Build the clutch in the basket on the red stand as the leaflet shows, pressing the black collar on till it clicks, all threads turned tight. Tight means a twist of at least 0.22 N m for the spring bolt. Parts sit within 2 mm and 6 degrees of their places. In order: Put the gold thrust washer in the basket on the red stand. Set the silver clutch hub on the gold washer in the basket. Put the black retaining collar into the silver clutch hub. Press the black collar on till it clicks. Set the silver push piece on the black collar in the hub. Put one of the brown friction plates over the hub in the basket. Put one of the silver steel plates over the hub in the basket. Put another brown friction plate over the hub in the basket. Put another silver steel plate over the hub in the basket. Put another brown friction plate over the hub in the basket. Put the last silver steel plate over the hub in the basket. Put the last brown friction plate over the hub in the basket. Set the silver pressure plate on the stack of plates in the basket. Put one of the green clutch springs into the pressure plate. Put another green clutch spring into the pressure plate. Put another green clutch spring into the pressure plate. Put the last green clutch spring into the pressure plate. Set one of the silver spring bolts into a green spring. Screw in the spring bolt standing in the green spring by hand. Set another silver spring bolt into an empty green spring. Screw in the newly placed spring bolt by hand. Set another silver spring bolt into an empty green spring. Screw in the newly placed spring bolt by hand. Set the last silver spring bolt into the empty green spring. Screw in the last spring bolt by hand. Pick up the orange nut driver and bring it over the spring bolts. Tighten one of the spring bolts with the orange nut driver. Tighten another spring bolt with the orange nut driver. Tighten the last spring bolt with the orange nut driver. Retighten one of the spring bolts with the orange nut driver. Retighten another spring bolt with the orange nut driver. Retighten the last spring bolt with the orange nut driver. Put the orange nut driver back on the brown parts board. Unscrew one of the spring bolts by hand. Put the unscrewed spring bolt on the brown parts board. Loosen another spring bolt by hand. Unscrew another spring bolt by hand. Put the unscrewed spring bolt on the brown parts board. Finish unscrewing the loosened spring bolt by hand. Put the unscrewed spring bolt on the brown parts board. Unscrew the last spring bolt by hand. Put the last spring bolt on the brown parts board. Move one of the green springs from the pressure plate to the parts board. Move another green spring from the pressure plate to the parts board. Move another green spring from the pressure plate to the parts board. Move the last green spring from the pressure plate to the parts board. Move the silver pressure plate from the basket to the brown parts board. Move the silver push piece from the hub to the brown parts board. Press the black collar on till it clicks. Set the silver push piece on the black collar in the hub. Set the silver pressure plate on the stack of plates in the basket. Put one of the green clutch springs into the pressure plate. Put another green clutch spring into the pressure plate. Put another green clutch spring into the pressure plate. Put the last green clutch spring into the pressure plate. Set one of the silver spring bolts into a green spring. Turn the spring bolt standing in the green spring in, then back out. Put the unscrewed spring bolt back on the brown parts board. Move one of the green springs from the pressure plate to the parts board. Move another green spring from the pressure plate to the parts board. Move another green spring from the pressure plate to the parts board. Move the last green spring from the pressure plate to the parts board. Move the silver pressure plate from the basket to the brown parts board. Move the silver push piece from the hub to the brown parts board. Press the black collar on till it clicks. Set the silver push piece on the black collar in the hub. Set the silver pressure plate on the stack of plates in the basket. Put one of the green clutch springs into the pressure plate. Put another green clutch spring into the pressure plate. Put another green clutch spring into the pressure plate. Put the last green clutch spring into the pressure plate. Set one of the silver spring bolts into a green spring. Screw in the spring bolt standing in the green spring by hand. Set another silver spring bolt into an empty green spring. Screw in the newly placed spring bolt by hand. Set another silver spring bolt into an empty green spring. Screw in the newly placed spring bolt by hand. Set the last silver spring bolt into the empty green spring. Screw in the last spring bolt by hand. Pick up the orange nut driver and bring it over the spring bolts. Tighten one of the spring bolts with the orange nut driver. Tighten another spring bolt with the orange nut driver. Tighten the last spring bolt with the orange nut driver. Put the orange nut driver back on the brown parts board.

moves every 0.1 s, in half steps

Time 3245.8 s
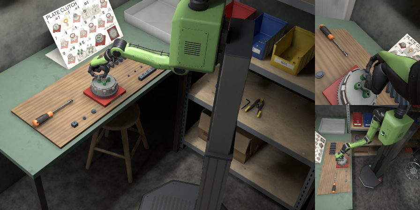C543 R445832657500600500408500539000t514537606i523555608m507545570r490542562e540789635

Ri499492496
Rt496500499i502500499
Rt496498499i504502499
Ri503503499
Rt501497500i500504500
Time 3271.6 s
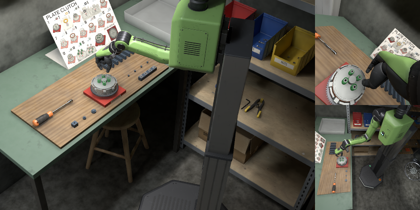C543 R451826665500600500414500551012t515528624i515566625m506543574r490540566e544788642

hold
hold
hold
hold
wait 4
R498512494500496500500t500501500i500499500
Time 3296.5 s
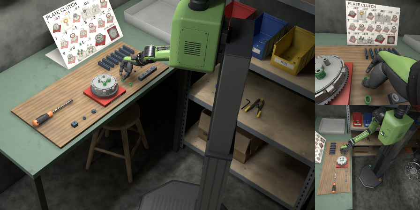C543 R472846680461590479455502590012t515527625i515566626m506542573r490540566e571781653

R480452467513482487500m500501501
R476458461517474485500m500501501
R474462459519470485500
R471464456519468485500
R469470456517468487500
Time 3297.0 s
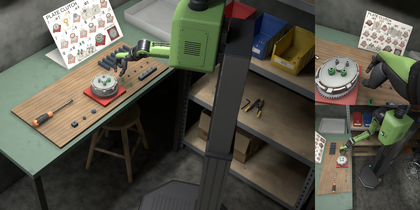C543 R466835671477596486437496578012t515528624i515566626m506543574r490540566e567784649

R467472454515468487500
R465474454515468487500
R461474454513468487500
R461476454513468485500
R463480456511468485500
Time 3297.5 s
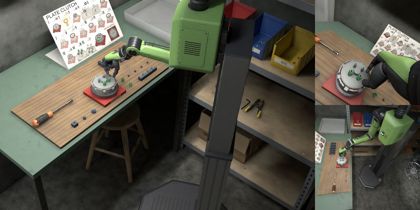C543 R458828660491599494417496556012t515528624i515566626m506543574r490540566e556789639

R468486460511468487500
R476490467507474490500
R485494475506482494500
R489496485502490496500
hold
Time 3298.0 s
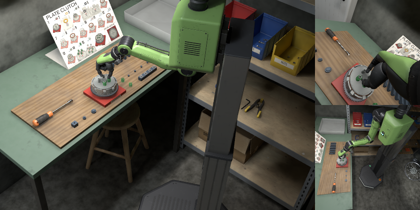C543 R453826653500600500408500538012t515528624i515566626m506543574r490540566e547790633

hold
hold
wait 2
R500506498502498504500t500501500i500499500
R498512494502496506500
R500520492502494508500
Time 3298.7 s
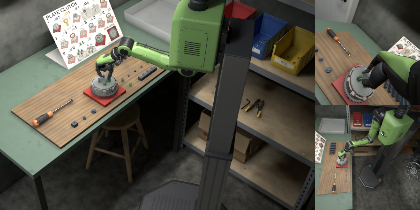C543 R452827652498600500407498537011t515529624i515566626m506543574r490540566e548790632

R499524490504492508500
R500524492504494506500
R498520496502498504500
R500516500
R500514500500500500500
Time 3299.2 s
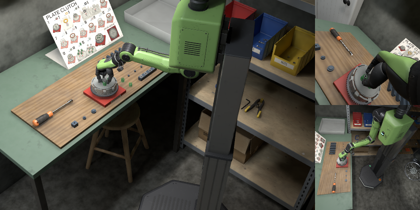C543 R452832651494600502406493533010t515529624i515566626m506543574r490540566e550790630

R500508500
hold
hold
Rt500504500i500494500
hold
Rt500504500i500494500
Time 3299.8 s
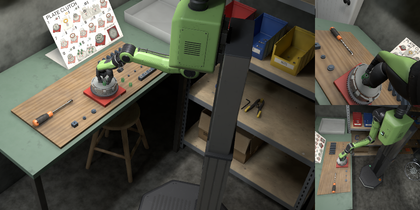C543 R452833651494600502406493533006t515531624i515562626m506543574r490540566e550790630

Rt500504500i501494500
Rt500502499i501496499
Rt500507498i501492497m500500498r500500498
Rt501509497i501491496m500500497r500500497
Rt501510497i501491497m500500497
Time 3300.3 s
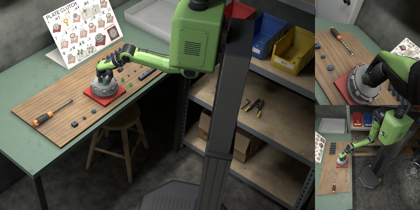C543 R452833651494600502406493533004t515532624i516558625m506544572r490540564e550790630

Rm500500497r500500497
Rt501509498m500500497r500500497
Rm500500497
Rm500500497r500500497
hold
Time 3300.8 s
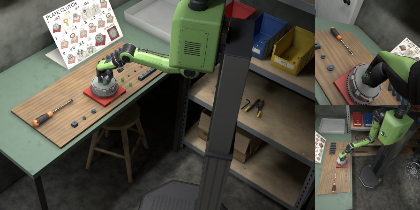C543 R452833651494600502406493533004t515533624i516559625m507544568r490540560e550790630

Rm500500497r500501497
hold
Rm500500497
Rm500501498r500501499
R500498500
R500494500
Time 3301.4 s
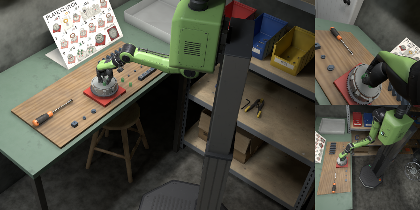C543 R452833651494600502406493533004t515533624i516559625m507545563r490542556e550790630

R500488500m500500499r500502499
R500486500
R500486500
R500486500
R500484498
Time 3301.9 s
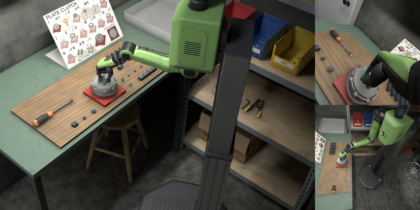C543 R452830651494600502406493533004t515533624i516559625m507545563r490544555e550790630

R500484498
R500486500
R500488500
R500490500
hold
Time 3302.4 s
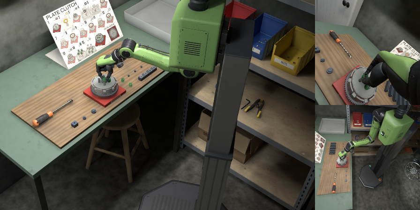C543 R452826651494600503406493533004t515533624i516559625m507545563r490544555e550790631

hold
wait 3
R507494512500504502500
R515490525502506504500
R531494548504510504500
R542502570506516504500
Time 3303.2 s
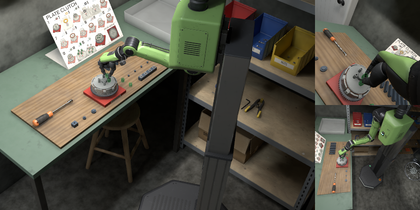C543 R456825658492600505408491538004t515533624i516559625m507545563r490544555e554789635

R543522584504520502500
R537542590502522500500
R523562589500522498500
R507570586498522498500
R496572576496522498500
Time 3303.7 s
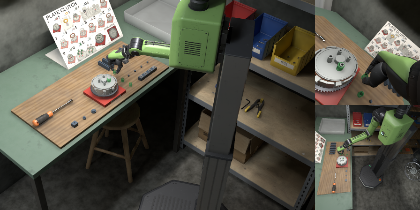C543 R462839680494600506417491555004t515533624i516559625m507545563r490544555e559785650

R492568569496518498500
R493552552498514500500
R496532534498508500500
R499514516
R500504506500502500500
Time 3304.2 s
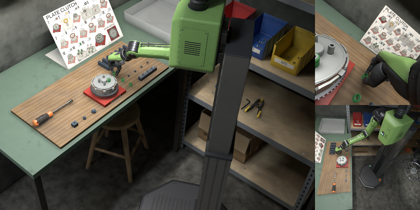C543 R461849689494600504422493562004t515533624i516559625m507545563r490544555e552785653

hold
hold
hold
R502508502
R502516502500500498500
R500516502
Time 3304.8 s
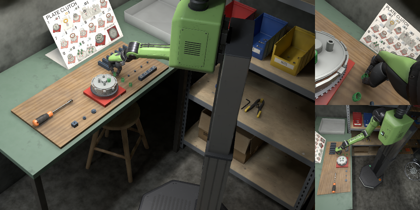C543 R461851689495600504422494563004t515533624i516559625m507545563r490544555e552785653

R498510500
hold
hold
hold
hold
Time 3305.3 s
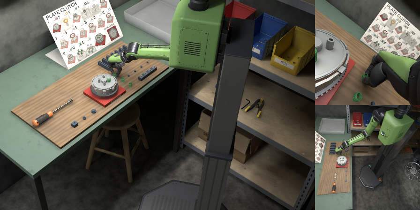C543 R461852689495600504422494563004t515533624i516559625m507545563r490544555e551785652

hold
Rt501505499i501496499
Rt501500500i500499500
Rt500498500i500501500
Rt500497500i500503500
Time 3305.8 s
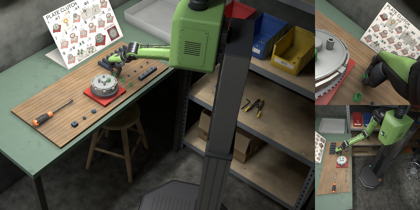C543 R461852689495600504422494563007t516531625i516560626m507545563r490544555e551785652

Rt500496500i500504500
Rt500495500i499506500m500500502r500499502
Rt500498500m500497504r500497506
Rm500499507r500497507
Rm500500504r500498507
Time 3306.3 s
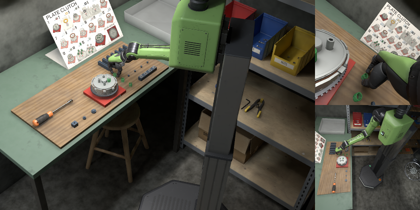C543 R461852689495600504422494563013t515527625i515567626m507543568r490541562e551785652

Rm500500503
R500494500500502500500m500500502r500500503
R500482500
R500466494498504502500i500499500m499500502
R497452484496508504500m499500502r500500501
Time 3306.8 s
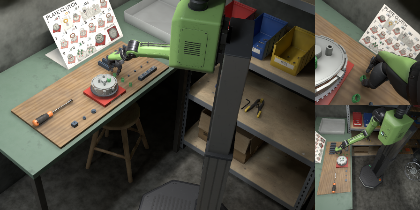C543 R461847689494600503424494565012t515527625i515567626m506543571r490540566e552785653

R492440466490512509500m500500502
R489434447485514513500m500500502
R490436428481514517500m500500502
R493440418479514517500m500501502
R497452416477512517500
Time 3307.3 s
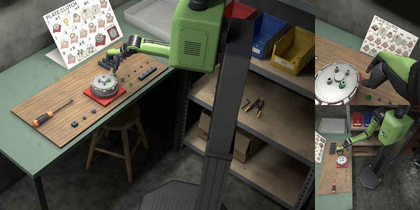C543 R458831673481598490433495574012t515527625i515566626m506543574r490540566e557786649

R499466418477512515500
R500480432479510513500
R497490450484506509500
R498498470492502504500
R499502486496500502500
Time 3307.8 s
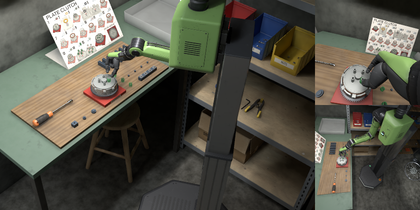C543 R458827659472594478438500578012t515527625i515566626m506543574r490540566e561788641

hold
hold
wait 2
R496506496498500500500t500501500i500499500
R494512492496500502500
R494518494
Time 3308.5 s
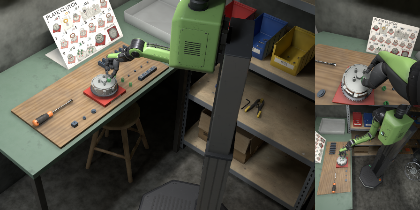C543 R457828658471593477438500579012t516528625i515566626m506543574r490540566e560788639

R498520498498500502500
R500518500
R502516500
R500512500500500502500
R500510500
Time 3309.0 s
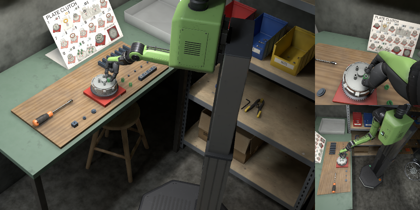C543 R457833658470592476438500578011t516528625i515565626m506543574r490540566e561788638

R500506500
hold
hold
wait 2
Rt500505500i501493500
hold
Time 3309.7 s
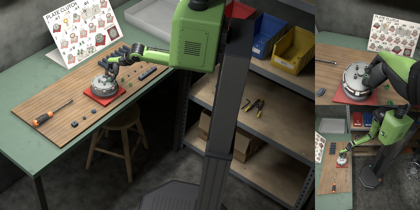C543 R457833658470592476438500578007t516530625i516562626m506544574r490540566e561788638

Rt500505500i501493500
Rt499501499i500496499
Rt500505498i501493498m500500499r500500499
Rt500510497i501490496m500500497r500500497
Rt501510497
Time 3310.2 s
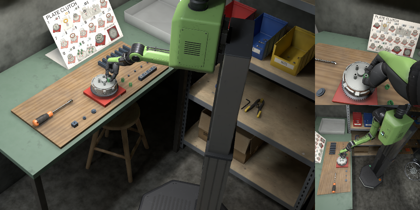C543 R457833658470592476438500578004t515532624i516558625m507544572r490540564e561788638

Rm500500497r500500497
Rm500500497r500500497
Rm500500497r500500497
hold
Rm500500497r500500497
hold
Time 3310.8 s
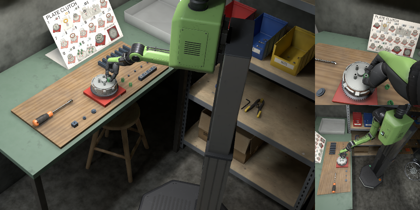C543 R457833658470592476438500578004t515532624i516558625m507544568r490540560e561788638

hold
R500496500t502509498m500500497r500501498
R500490500
R500486500
R500486500500500498500m500501498r500501499
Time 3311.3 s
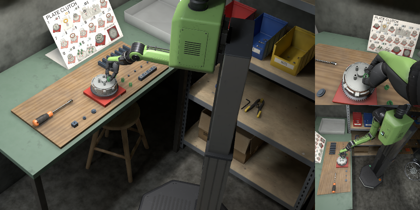C543 R457832658470592476438500579004t516532624i516558625m507544564r490541557e561788639

R500486500
R500486500
R500486498500500500500
R500486498
R500486500
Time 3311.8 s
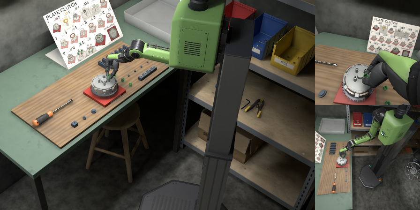C543 R457828658470593477438500579004t516532624i516558625m507545563r490542556e561788639

R498488500502500498500
R500494500
hold
R500500500500500500500
hold
hold
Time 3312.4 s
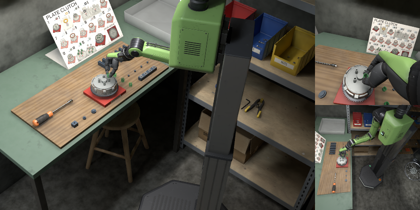C543 R457827658471593477438500579004t516532624i516558625m507545563r490542556e560788640

R505504512500502500500
R510508528500506500500
R517516553502512500500
R520524573502516502500
R523536587500520502500
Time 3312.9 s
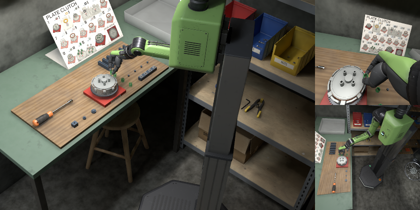C543 R460831670469593481446499584004t516532624i516558625m507545563r490542556e563786647

R525548591500522500500
R525556593500520500500
R525556591500520502500
R525554587498520502500
R522548579498518502500
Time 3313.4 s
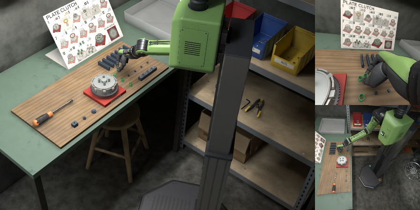C543 R467845692465592485462500592004t516532624i516558625m507545563r490542556e563782657

R517534559500514502500
R512520539500508500500
R507508520500504500500
R502502508
hold
hold
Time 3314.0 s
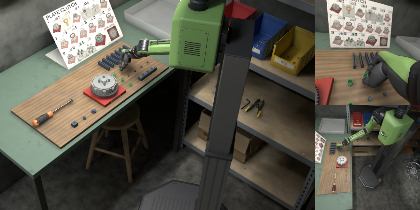C543 R469849699463592487467500594004t516532624i516558625m507545563r490542556e561780660

hold
R498508502
R498516504
R498518502
R498510500
R500504500
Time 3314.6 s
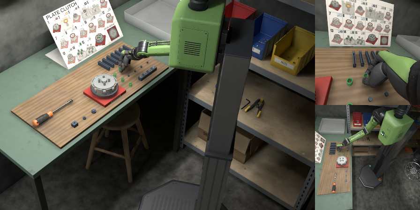C543 R468852700463592487467500594004t516532624i516558625m507545563r490542556e559781659

hold
hold
R500500500
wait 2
Rt500505499i501496499
Rt500501500i500500501
Rt500499500i500502500
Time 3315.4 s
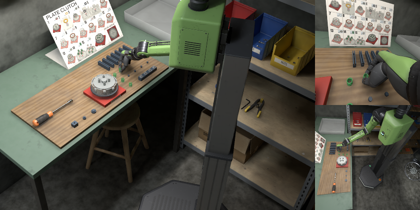C543 R468852700463592487467500594006t516532625i516560626m507545563r490542556e559781659

Rt500497500i499502500
Rt500496500i499503499
Rt500495500i499506500m500500502r500499502
Rt500498500m500497504r500499505
Rm500500505r500498506
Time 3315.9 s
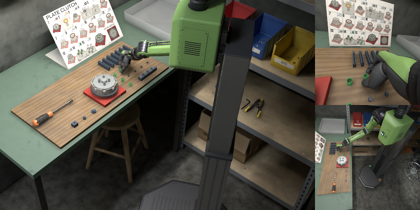C543 R468852700463592487467500594013t515527624i515566626m507543566r490541559e559781659

Rm500498505r500499506
Rm499500507r500499505
R500496500500502500500
R500488500498506498500m500501504r500500502
R500480500496512498500m500501502
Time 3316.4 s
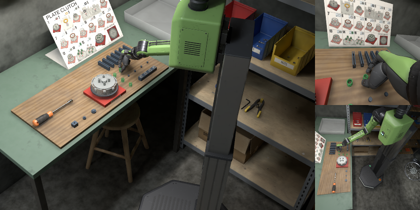C543 R468851700464592487469502595013t516527624i515567626m506543573r490540566e559781659

R500476500492518498500
R500476500492520496500
R498480500492520496500
R493478490494512496500t499496500i500504500
R486474473498500494500
